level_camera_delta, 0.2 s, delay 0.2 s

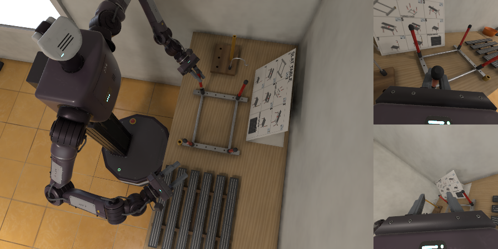R -97 1143 201, 79 4 61, 40 73 -56, 55. L -15 1383 714, 65 49 -58, -63 -8 -77, 15. Base. Camera 1541, -6 95 32, 100 6 0

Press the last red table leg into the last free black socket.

R500500500 L503525495500500500486 B500500500
